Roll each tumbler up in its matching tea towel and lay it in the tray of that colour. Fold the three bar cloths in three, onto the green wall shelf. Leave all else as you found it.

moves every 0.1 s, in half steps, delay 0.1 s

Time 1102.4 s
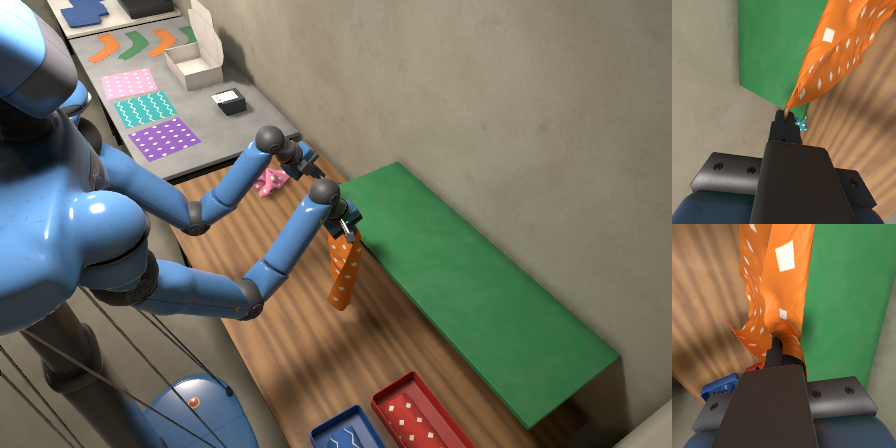C546 R520748474534591522577459548006e453737412 L496728517554577534435564459002e408738480

hold
hold
hold
hold
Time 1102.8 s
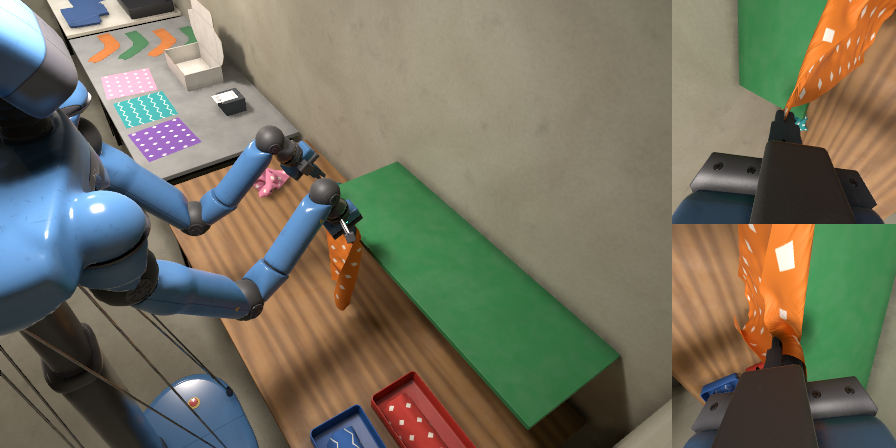C546 R520748474534591522577459548006e453737412 L496728517554577534435564459002e408738480

hold
hold
hold
hold
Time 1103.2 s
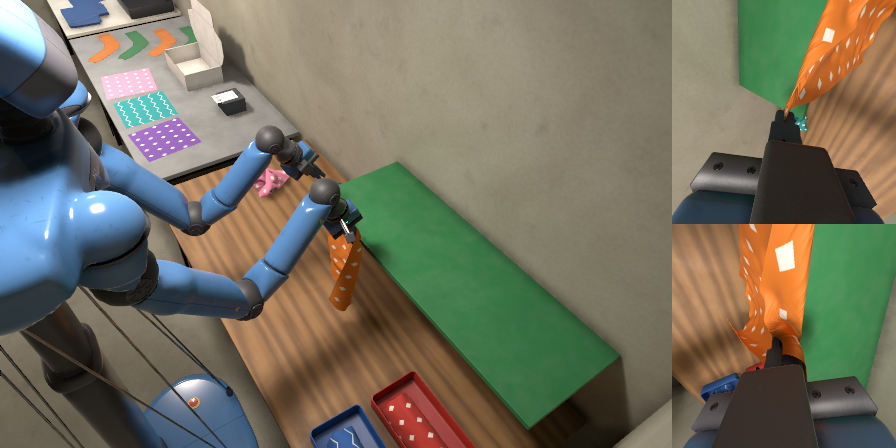C546 R520748474534591522577459548006e453737412 L496728517554577534435564459002e408738480

hold
hold
hold
hold
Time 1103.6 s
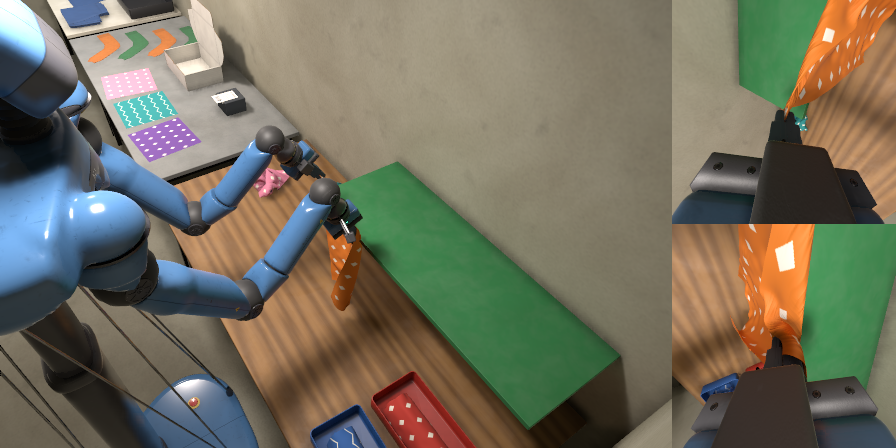C546 R520748474534591522577459548006e453737412 L496728517554577534435564459002e408738480

hold
hold
hold
hold
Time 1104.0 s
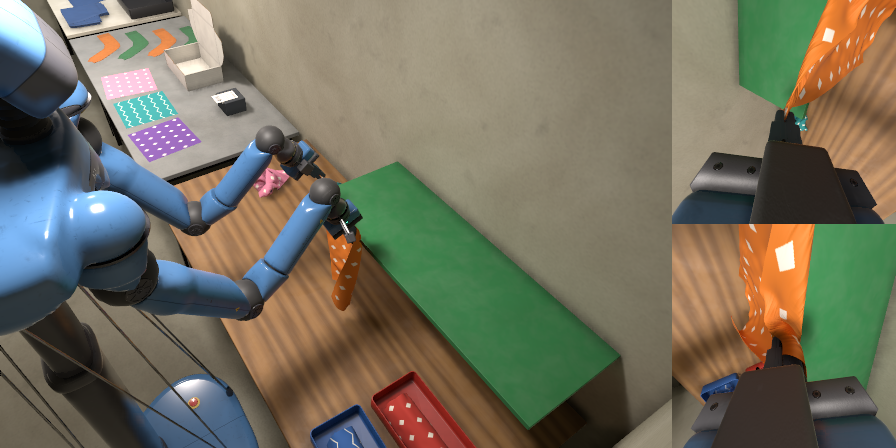C546 R520748474534591522577459548006e453737412 L496728517554577534435564459002e408738480

hold
hold
R498500499502508501500
R498502499505516503500
